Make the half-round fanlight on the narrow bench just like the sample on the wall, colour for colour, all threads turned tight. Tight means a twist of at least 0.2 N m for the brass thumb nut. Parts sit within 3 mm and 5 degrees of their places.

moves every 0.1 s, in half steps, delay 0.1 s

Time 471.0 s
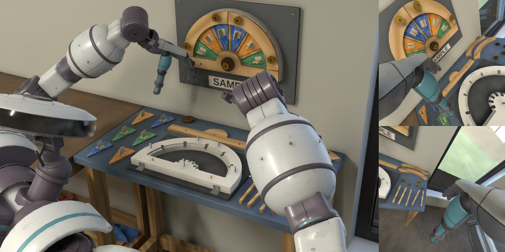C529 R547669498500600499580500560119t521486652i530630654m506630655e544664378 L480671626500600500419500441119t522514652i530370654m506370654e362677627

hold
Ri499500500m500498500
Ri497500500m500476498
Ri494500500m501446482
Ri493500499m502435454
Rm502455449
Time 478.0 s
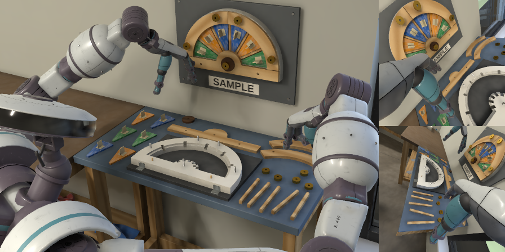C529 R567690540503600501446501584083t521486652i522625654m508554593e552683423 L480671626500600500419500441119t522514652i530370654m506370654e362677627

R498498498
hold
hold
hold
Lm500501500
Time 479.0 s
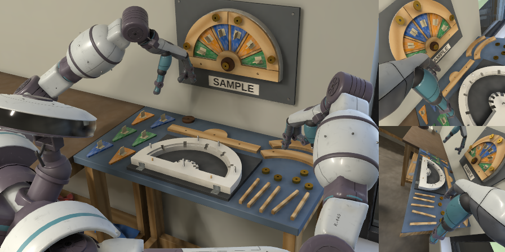C529 R566689539501600500445501584083t521486652i522625654m508554593e552682423 L480671627500600500419500441096t522514652i525371653m506423635e362677627

hold
Lm500501494
hold
hold
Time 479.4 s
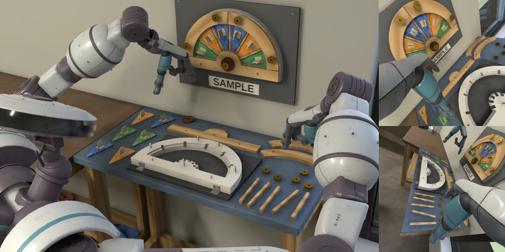C529 R566689539501600500445501584083t521486652i522625654m508554593e552682423 L480671627500600500419500441085t522514652i522371653m509446593e362677627

R492510503500498502500t500501500i500499500 L486504497500508500500t500499500i500505501
R485522507502496502500t500504501i500495500 L470508496502516498500t500496501i500511502
R481534509502494502500t500507501i500493500 L456514495502522498500t500493501i500513501
R481538507t500509501i500494499 L448518492500526498500t500491501i500512501
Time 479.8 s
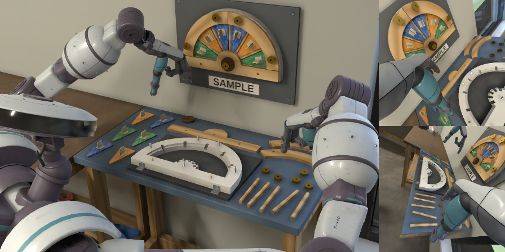C529 R564692540500600500444500583077t522489652i522618656m508554593e552684423 L476672626500600501415501447078t522511652i522379654m509446593e359678627

R483546507500496500500t500510500i500494498 L442522492500532498500t500490500i500511500
R485554507500494500500t500510500i500493499 L434530491500536496500t500490500i500510500
R485556509502494502500t500510500i500492500 L430538491500538496500t500490500i500510500
R483556507502496502500t500510500i500491500 L430544491500538496500t500490500i500510500
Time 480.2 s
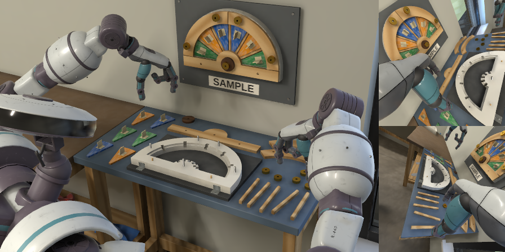C529 R561702541499600501441499580060t522502653i522610654m508554593e551689423 L464677624503600502405503468058t522498653i522394654m509446593e341680624

R486552505500496500500t500511500i500490500 L432548491498538496500t500489500i500511500
R488550505500496500500t500511500i500489500 L432552491498536496500t499489500i500511500
R490542505t500511500i500489500 L432554491498536498500t500489500i501511500
R494536504500498502500t499510500i500489500 L434556491498534498500t500489500i501511500
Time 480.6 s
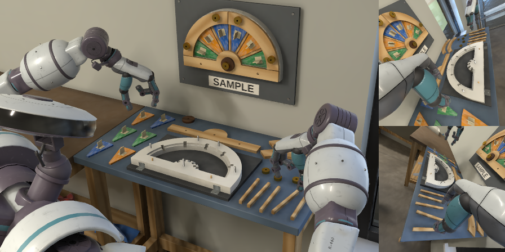C529 R558713543499600501439498579040t522515653i522596655m508554593e550696422 L450687622506600502400506493037t521485653i522408654m509446593e319677616

R498528502t500510500i501490500 L440554492498532498500t500490500i501511500
R498524502t500509500i501490500 L444552492498530496500t500490500i501511500
R498518500t500509500i500495500 L448548494496530498500t500490500i500504500
R500512500t500509500i500496500 L452544495496526498500t500490500i500504500
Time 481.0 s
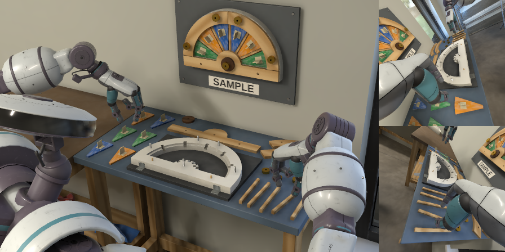C529 R557719543498600501438498578021t521528653i523583655m508554593e550699422 L438698621508600500402508516018t521472653i523422655m509446593e302670607

R500508500t501506499i501492499m500500498 L460540495498522498500t500490500i500502500
Rt500499500i500499500m500500499 L468534496498518498500t500494498i501509498m500500499e479492482
Rt500501500i500501500 L478528498498512500500t500501500i500501500m500500501
Rt500504499i500496499 L486524499498508500500t500499501m500500501
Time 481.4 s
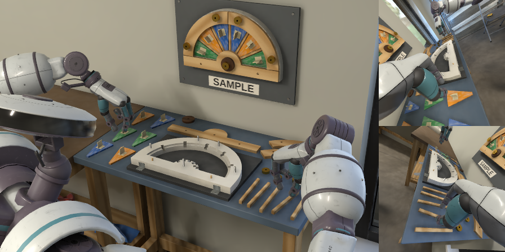C529 R557720543498600501438498578014t521533653i523579654m509554592e550700422 L431706620510600498405510530004t522461652i524427654m509446592e295665601

Rt501516496i502484495m500500497 L492522499t500495499i500503499m500500499
Rt500501500i500501500m500500501 L496516500t502480494i503518494m500500496
Rt500503500i500499500m500499500 L498508500t500499500i500498501m500499500
Rt499493502i498510503m500500502 Lt500495499i500502499m500500499
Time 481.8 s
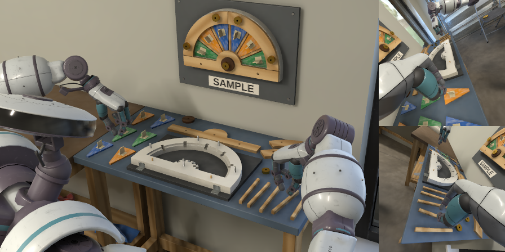C529 R557720543498600501438498578003t522541652i524574653m509554592e550700422 L429709620510599497406510532000t522452650i525435652m509446591e294665600

Lt499507503i498490503m500500502
hold
hold
hold
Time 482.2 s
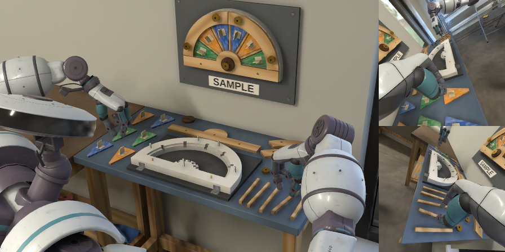C529 R557720543498600501438498578011t521536653i523580655m509554593e550700422 L429710620509600497406510532003t521458653i524425655m509446593e294664600

Lt500501500
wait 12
R502500498502498500500
R502502494
R503506492e501496488
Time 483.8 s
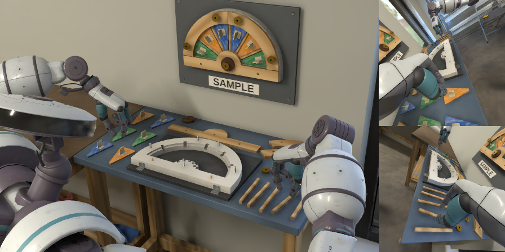C529 R557720543498600502437497578011t521536653i523580655m509554593e550700421 L429710620509600497406510532004t521459653i524424655m509446593e294664600

R502510494
R500512498
R500512500
R500512500
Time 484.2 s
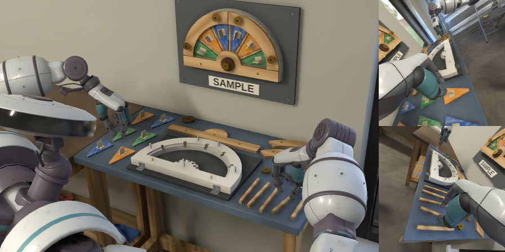C529 R557722542498600502437497578011t521536653i523580655m509554593e550700420 L429710620509600497406510532004t521459653i524424655m509446593e294664600

R502512500
R500512500
R500512500
R500512500
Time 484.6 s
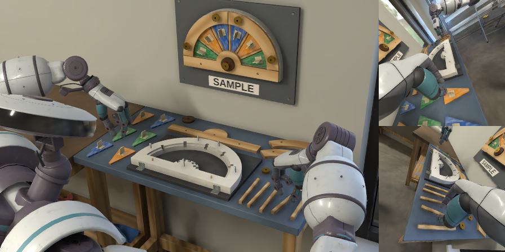C529 R557724542498600502437497578011t521536653i523580655m509554593e549702419 L429710620509600497406510532004t521459653i524424655m509446593e294664600

R500510500
R500508500
R500506500
R500506500
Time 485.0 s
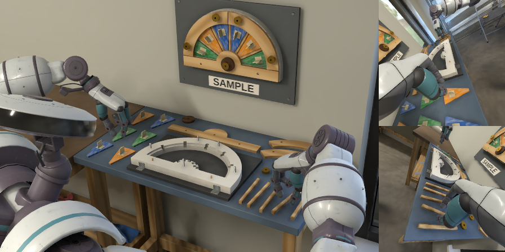C529 R557726542498600502437497578011t521536653i523580655m509554593e549703419 L429710620509600497406510532004t521459653i524424655m509446593e294664600

R500508500
R500508500
R500508500
R500506500
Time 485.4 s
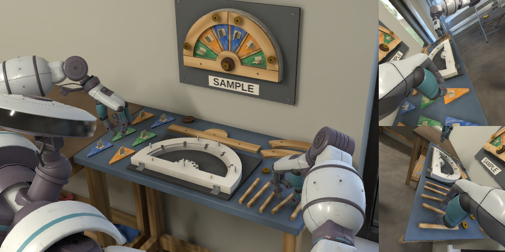C529 R557728542498600502437497578011t521536653i523580655m509554593e549704419 L429710620509600497406510532004t521459653i524424655m509446593e294664600

R500508500
R500508500
R500508500
R500500500
hold
